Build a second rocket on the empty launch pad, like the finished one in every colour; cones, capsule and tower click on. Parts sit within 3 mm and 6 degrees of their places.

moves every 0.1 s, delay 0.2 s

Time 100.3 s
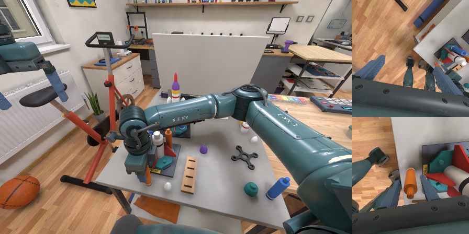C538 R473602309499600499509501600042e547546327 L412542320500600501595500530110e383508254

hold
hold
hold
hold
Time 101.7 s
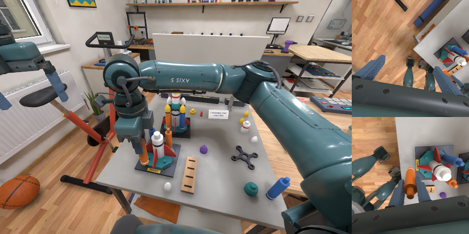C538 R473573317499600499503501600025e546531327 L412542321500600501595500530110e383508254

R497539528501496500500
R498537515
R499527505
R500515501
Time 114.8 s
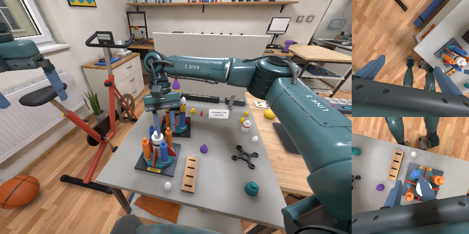C538 R493577332508592462403500478038e559528327 L412541321500600501595500530110e384507254

R551526502507517500500
R552527502507517499525
R552527502508516499500
R552527501508516499500
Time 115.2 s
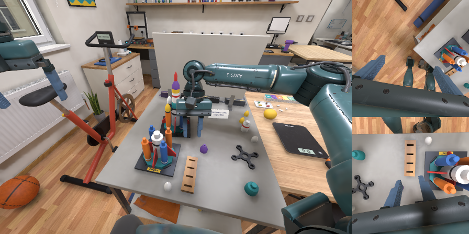C538 R516586334498596472400499503038e586531320 L412541320500600501595500530110e383507254

R552526501507517498500
R553526502507517498500
R553526502507516497500
R552526501507516497500
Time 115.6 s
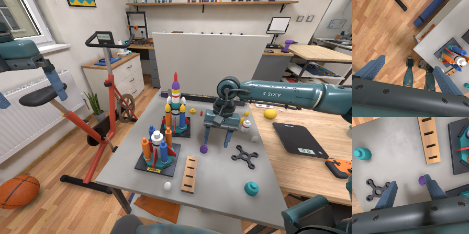C538 R539597335494599484404499529063e606536305 L412541320500600501595500530110e383507254

R549525502506516497500
R543521502505513497500
R533516501504510497500
R521510500503506498500
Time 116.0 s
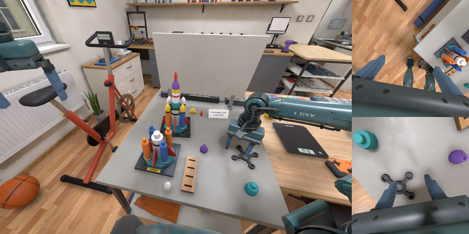C538 R563609335496600496414499552063e619540289 L412541321500600501595500530110e383507254

R509504500
R502501500500501499500
hold
hold
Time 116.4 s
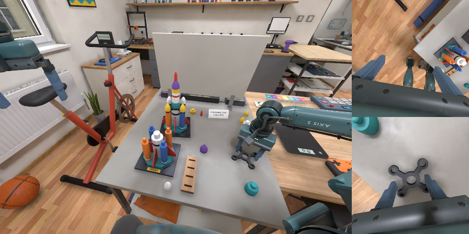C538 R573614336499600501420499560063e623540282 L412541320500600501595500530110e383507254

R500504502
R500508504
R500510503
R500509501
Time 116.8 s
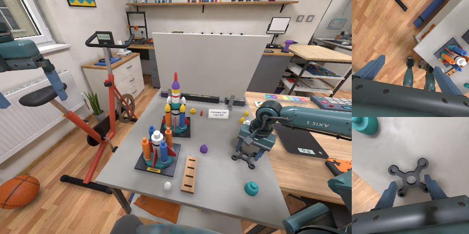C538 R573615336499600500420499560063e622540283 L412541320500600501595500530110e383507254

R500505500
hold
hold
R500500500500500500460
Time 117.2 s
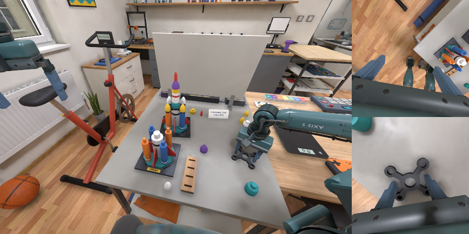C538 R573618337499600500420499560063e622541284 L412541320500600501595500530110e383507254

R500500500500500500460
R500500500500500500460
R500500500500500500460
R500500500500500500490
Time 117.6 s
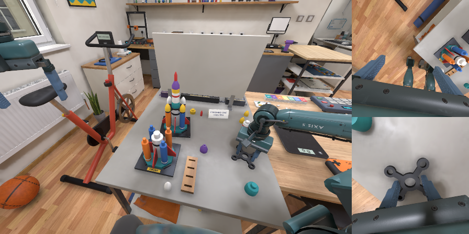C538 R573618337499600500420499560045e622541284 L412541320500600501595500530110e383507254

R500500500500500500490
R500500500500500500490
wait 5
R497487500501499500500
R491474500501498500500
R476467500500496499500
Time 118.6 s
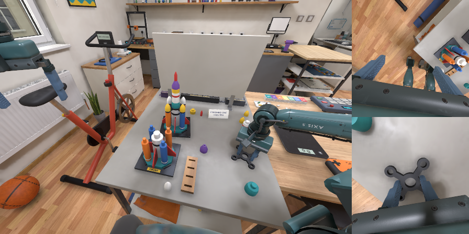C538 R572616337499600501420499560043e622540284 L412541320500600501595500530110e383507254

R462465501499494499500e487492524 Le500500499
R454464501499493500500
R452463501500493500500
R450464500500493500500
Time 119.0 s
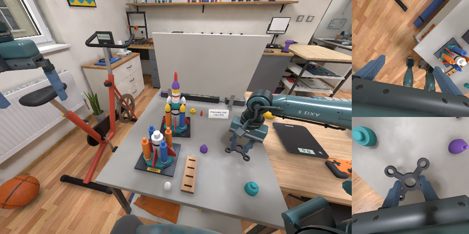C538 R558600337500600500415500553043e617537292 L412541320500600501595500530110e383507254

R449466500500493500500
R447470501500493500500
R445474501500493500500e459483534
R443480501500493500500e454484532
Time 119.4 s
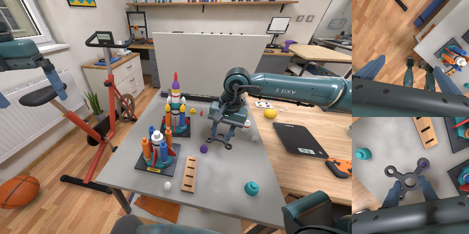C538 R535585337500600501410500544043e603532308 L412540320500600501595500530110e383507254

R441485501500493500500e452485528
R440491501501493501500
R440496501501493501500
R441499501500493500500
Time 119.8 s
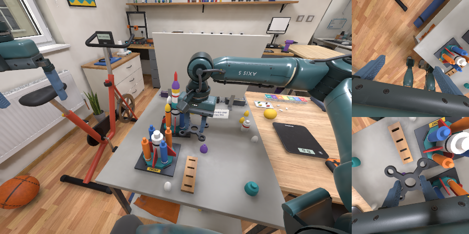C538 R509578337500600501406500534043e581525321 L412540320500600501595500530110e383507254

R445501501500493500500
R458503501501495501500
R472505501501497501500
R487504501
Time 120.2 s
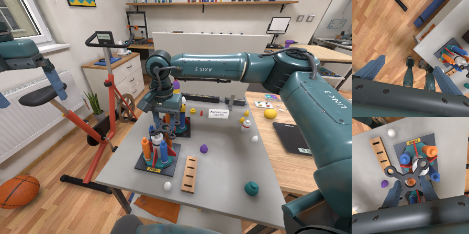C538 R487578337501600500403501525043e563524326 L412540320500600501595500530110e384507254

R496502500
R500500500
hold
hold
R500501499499500501500
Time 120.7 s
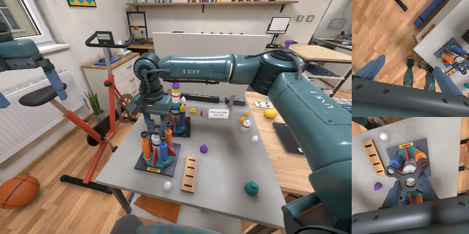C538 R482579338500600501403500524043e556525326 L412540320500600501595500530110e383507254

R500503498
R500504498499499501500
R500503498
R500503499
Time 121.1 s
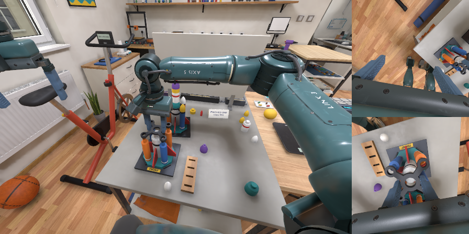C538 R482580337499600500403499523043e556526327 L412540320500600501595500530110e383507254

R500504500
R500505500
R500505500
R500506500
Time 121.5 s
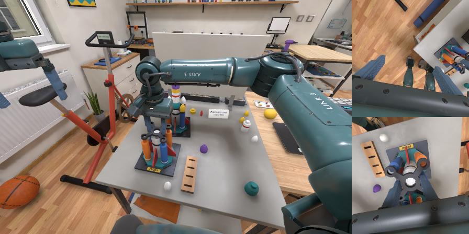C538 R482582337499600500403499523043e556527327 L412540320500600501595500530110e383507254

R500506500
R500505500
R500504500
R500504500
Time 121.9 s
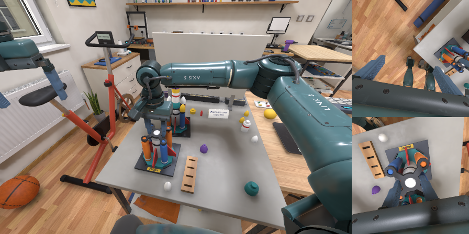C538 R482584337499600500403499523043e556528327 L412540320500600501595500530110e383507254

R500505500
R500505500
R500505500
hold
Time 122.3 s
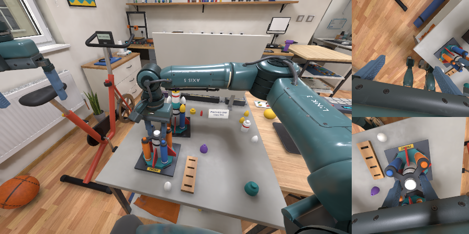C538 R482586337499600500403499523043e556529327 L412540320500600501595500530110e383507254

hold
hold
R500502500500500500513
hold
hold
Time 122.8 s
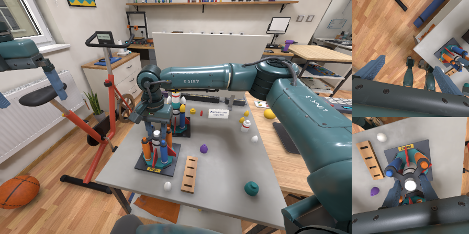C538 R481587337499600500403499523044e556529327 L412540321500600501595500530110e383507254

hold
R501493500
R502481500e503487498
R512475502500502500500
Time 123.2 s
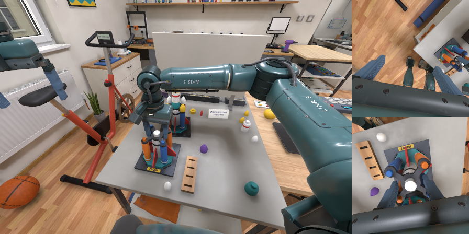C538 R482587337499600500403499523056e556530327 L412540320500600501595500530110e383507254

R529475506500505500500
R544486509500507500500
R552502510500508500500
R555513511499509500500
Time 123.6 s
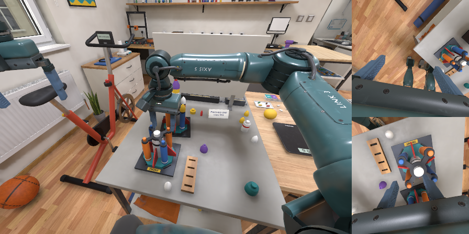C538 R491577339498600500404499528056e562524326 L412540320500600501595500530110e383507254

R556515511499509500500
R555515510500509499500
R555516510500509499500e541506478
R555516511500509500490
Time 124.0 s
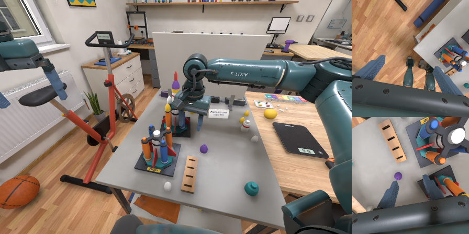C538 R518583344498600500409499542056e589529318 L412540320500600501595500530110e383507254

R555514511500509500500
R556515511499509499500
R556515511500509499500
R556516511500509500500
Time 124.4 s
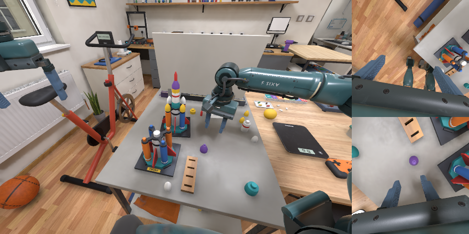C538 R540589348498600500415499553046e602532309 L412540320500600501595500530110e383507254

R555515511500508500500
R555515511500508499500
R555515511500509499500
R554515511500509500500
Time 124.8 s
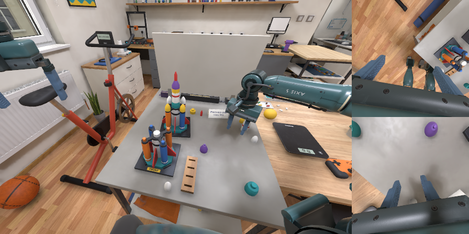C538 R568597353499600500424499565046e615537295 L412540320500600501595500530110e383507254

R552514510500508500500
R541515508500507500500
R525518505501505499500
R511515502
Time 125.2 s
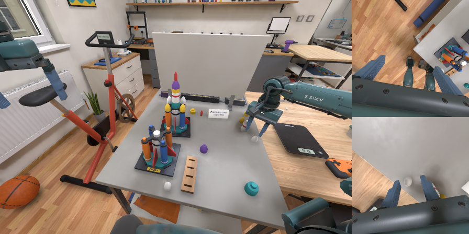C538 R588602357498600499432499573046e619539290 L412540320500600501595500530110e383507254

R504507501500501500500
hold
hold
hold
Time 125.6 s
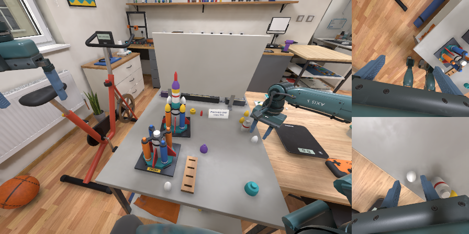C538 R593607358499600500434499575046e619539289 L412540320500600501595500530110e383507254

hold
R499499500
R498499500
hold
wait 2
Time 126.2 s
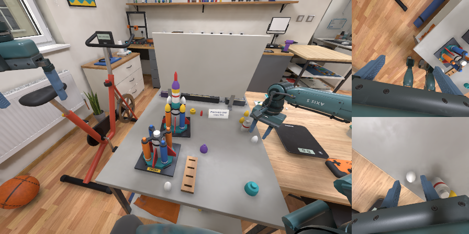C538 R593607358499600500434499575046e619539289 L412540320500600501595500530110e383507254

R502511502501500499500
R504522503
R503525502e497501507
R501522501
R500512500
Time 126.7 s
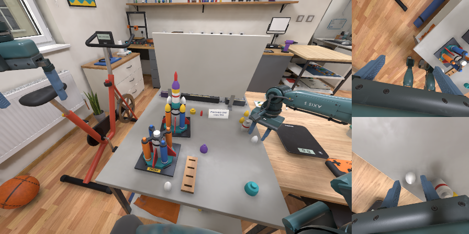C538 R593612359500600501434499575046e619540290 L412540321500600501595500530110e383507254

R500505499
R500500500
R500500500500499500460
R500500500500499500460
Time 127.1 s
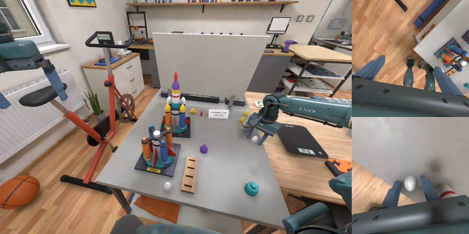C538 R593618359500600501434499575046e618541291 L412541321500600501595500530110e383507254

R500500500500500500460
R500500500500500500464
hold
hold
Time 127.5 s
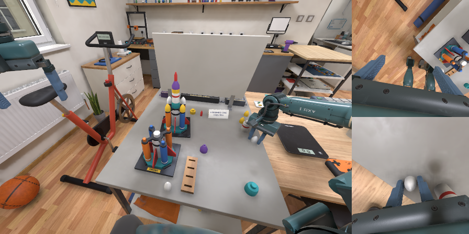C538 R593618359500600501434499575026e618541291 L412541320500600501595500530110e383507254

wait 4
R501500500
hold
hold
hold
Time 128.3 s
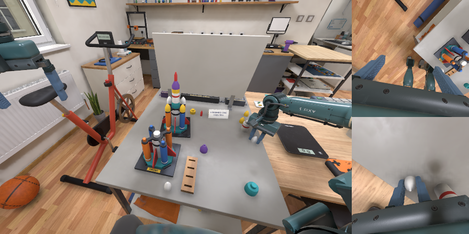C538 R594618359500600501433499575025e618541291 L412541320500600501595500530110e383507254

R499488500
R496475499
R487464496500501499500
R476460492500502499500
R463465489500503500500
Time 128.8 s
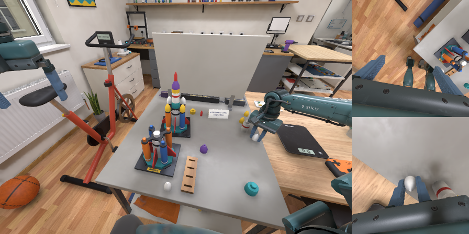C538 R592611358500600501434499575025e619539290 L412541321500600501595500530110e383507254

R453473486
R449478485499502500500
R448481484499503500500e488492516
R447482484500503500500e486489519
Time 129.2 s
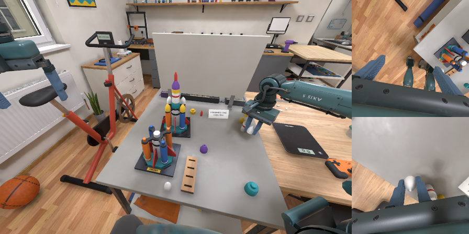C538 R577598354500600501436499577025e618538291 L412541321500600501595500530110e383507254

R448482484500502500500
R447484484499502501500
R447486484500503501500
R446488484500503500500
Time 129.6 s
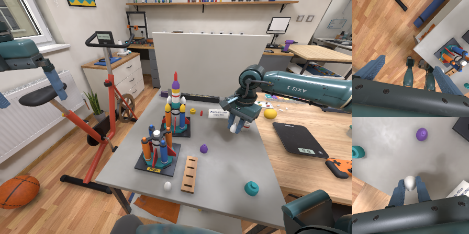C538 R551588346501600501439500580025e609533302 L412540320500600501595500530110e383507254

R445489484500502500500
R446491484500502500500
R446493484500503500500e459488525
R445494483500503501500e455489523
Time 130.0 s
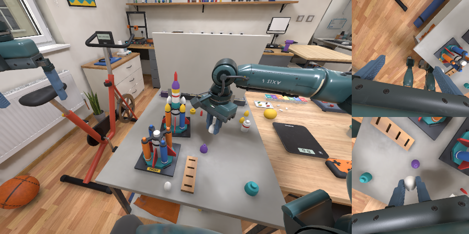C538 R527583339501600501443500582025e595529314 L412540320500600501595500530110e383507254

R445494484500502501500e453492520
R448495485500502501500e453492516
R452496486500502501500
R463499489500502500500
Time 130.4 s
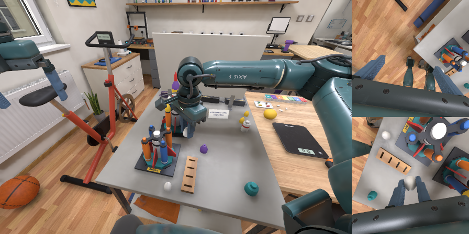C538 R503580332501600500446500584025e574525323 L412541320500600501595500530110e383507254

R476503493
R489502497
R497500499
hold
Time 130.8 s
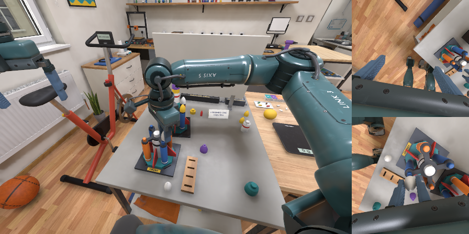C538 R488580328501600500448500585025e563524326 L412541320500600501595500530110e383507254

hold
R500501500
R500502499500500501500
R500503498500500502500
R500503499
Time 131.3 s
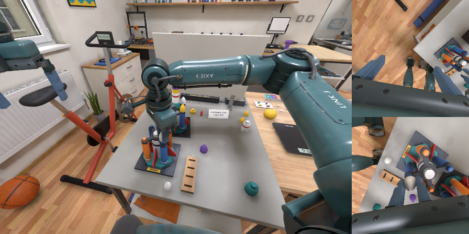C538 R488580327500600500448500585025e562524326 L412541320500600501595500530110e383507254

R500504499500500501500
R500505499
R500505500
R500506500
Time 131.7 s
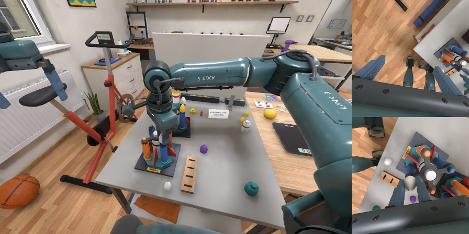C538 R488582327498600500448499585025e564526326 L412541320500600501595500530110e383507254

R500506500
R500505500
R500505500
R500506500
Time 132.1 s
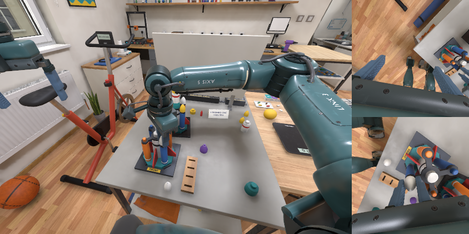C538 R488584327498600500448499585025e564527326 L412541320500600501595500530110e383507254

R500508500
R500510500
R500500501500500500500
hold
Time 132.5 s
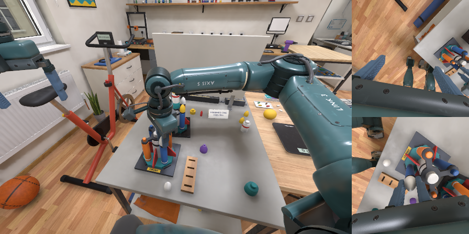C538 R487585327498600501448498585025e563527326 L412541321500600501595500530110e383507254

R500500500500500500500
hold
hold
hold
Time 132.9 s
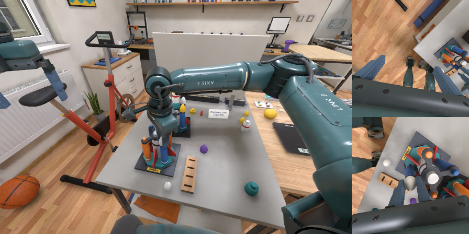C538 R488585327498600500448499585025e563527326 L412541320500600501595500530110e383507254

R500500500500500500513
hold
hold
hold
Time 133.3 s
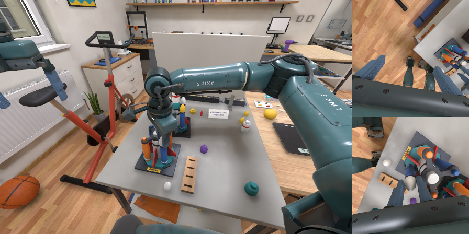C538 R488585327498600500448499585033e563527326 L412541320500600501595500530110e383507254

R500498500
R501488500
R502477501
R510468507499504501500
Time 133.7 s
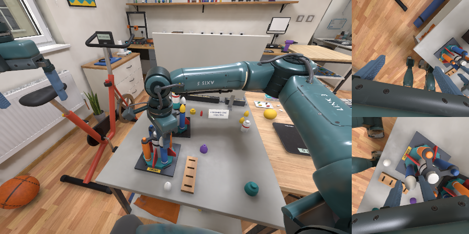C538 R488584327498600500448499585038e563527326 L412541320500600501595500530110e383507254

R522465514499508501500
R534481522499513502500
R543503527498517502500
R547515529498519503500
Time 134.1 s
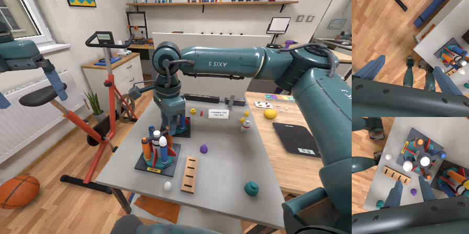C538 R497571333496600500458498591038e573522323 L412541321500600501595500530110e383507254

R547518530499519503500e541512484
R546519530499518503500e536511483
R546518530499518503500e533511482
R546519530500519503500
